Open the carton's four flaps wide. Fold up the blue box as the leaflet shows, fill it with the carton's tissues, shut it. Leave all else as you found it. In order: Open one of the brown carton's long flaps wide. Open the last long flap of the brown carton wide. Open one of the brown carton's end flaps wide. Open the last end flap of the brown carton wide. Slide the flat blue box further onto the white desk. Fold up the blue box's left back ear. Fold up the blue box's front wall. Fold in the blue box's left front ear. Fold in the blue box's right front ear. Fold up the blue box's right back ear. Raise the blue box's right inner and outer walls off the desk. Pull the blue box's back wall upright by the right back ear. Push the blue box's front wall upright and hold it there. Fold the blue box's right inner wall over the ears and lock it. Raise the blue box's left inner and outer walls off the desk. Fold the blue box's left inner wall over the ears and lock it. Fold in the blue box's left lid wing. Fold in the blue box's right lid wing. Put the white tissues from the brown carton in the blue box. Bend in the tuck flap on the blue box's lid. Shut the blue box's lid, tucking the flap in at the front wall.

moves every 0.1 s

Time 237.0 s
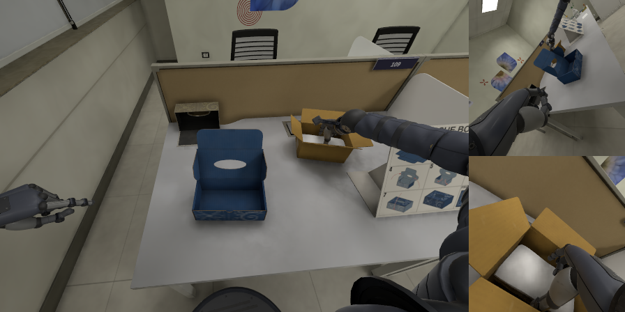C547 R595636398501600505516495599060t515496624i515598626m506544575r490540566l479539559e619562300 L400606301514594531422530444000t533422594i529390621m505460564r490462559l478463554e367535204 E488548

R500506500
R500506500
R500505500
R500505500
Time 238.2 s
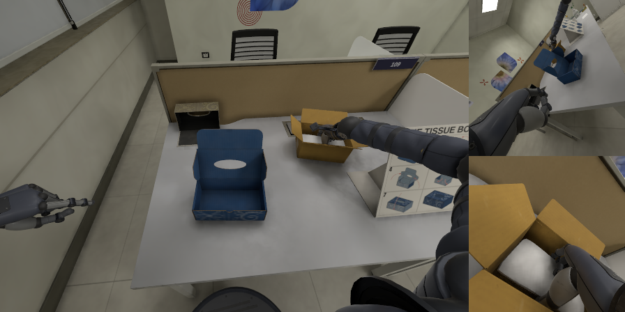C547 R595642398501600505516495599060t515496624i515598626m506544574r490540566l479539559e618565302 L400606301514594531422530444000t533422594i529390621m505460564r490462559l478463554e367535204 E488548

hold
R500501499t500504500i500497500
Rt500512500i500489500
Ri500489500
Rt500511500i500490500
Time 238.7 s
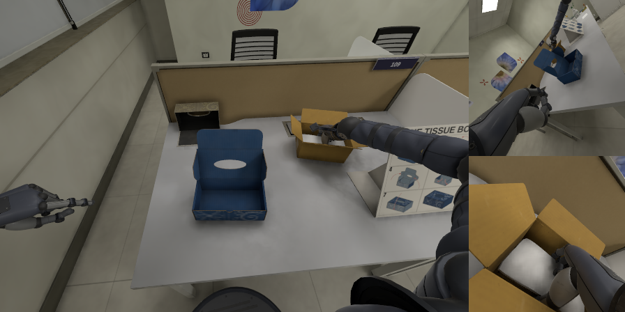C547 R595643398501600505516495599050t515502624i515590625m506544574r490540566l479539559e618565302 L400606301514594531422530444000t533422594i529390621m505460564r490462559l478463554e367535204 E488548

Rt500507500i500495500
R500500500t500520500i501482500m500500498r500500498l500500498
Rt501532497i502470497m500500497r500500497l501500497
Rt502536496i503467496m500500497r500500497
Rt502536495i503469495m500500497r500500497l501501497
R500499500i503469494m500500497r500500497
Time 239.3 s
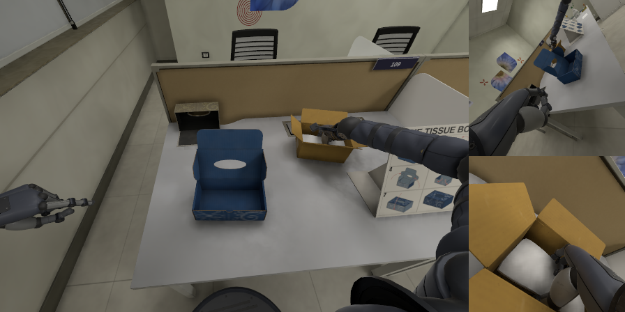C547 R595643398501600505516495599044t515505624i515584626m506545570r490540562l479540556e618565302 L400606301514594531422530444000t533422594i529390621m505460564r490462559l478463554e367535204 E488548

Rt502536494i503469494m500500497r500500497l500500498
R500498500i503469494m500500497r500500497l500500498
R500497500t502537494m500500497l500500498
R500496500i502468494r500501498l500501498
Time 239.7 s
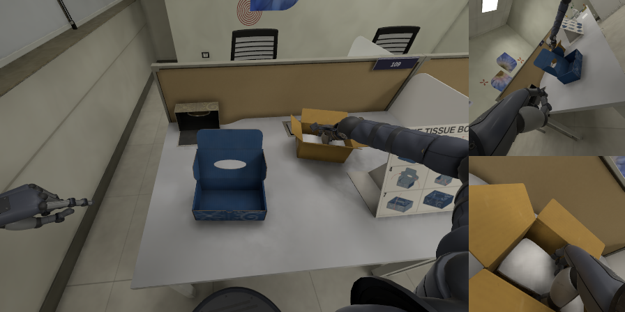C547 R595642398501600505516495599044t516506624i516584626m506545567r490540559l479540553e618565301 L400606301514594531422530444000t533422594i529390621m505460564r490462559l478463554e367535204 E488548

R500493500m500500497r500501498l500501498
R500489500
R500481500r500501499l500501499
R500473500m501500498
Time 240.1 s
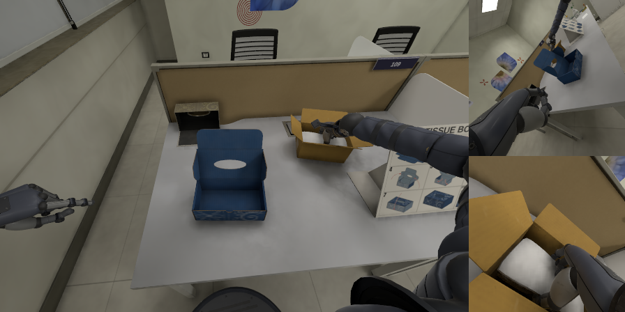C547 R595637398501600505516495599044t516506624i515584626m506546565r490541557l478541551e619563300 L400606301513594531422530444000t533422594i529390621m505460564r490462559l478463554e367535203 E488548

R500467500r499501499
R500465500m500499498r499501499
R500464500
R500465500r500501500
